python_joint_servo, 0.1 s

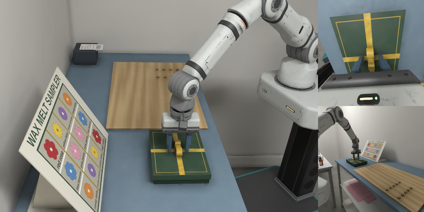R joints -15 52 78 0 51 -56, 684 172 52, 0 0 -100, 95 -33 0, 45. Torso joints 534. Base. Camera 1108 925 721, -36 -78 -51, -92 40 4
arm.servo_j([-0.268, 0.904, 1.357, 0.001, 0.883, -0.972])
arm.gripper.move(0.045)
torso.move(0.534)
base.move(0.000, 0.000, 0.000)

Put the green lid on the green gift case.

arm.servo_j([-0.268, 0.893, 1.355, 0.001, 0.896, -0.972])
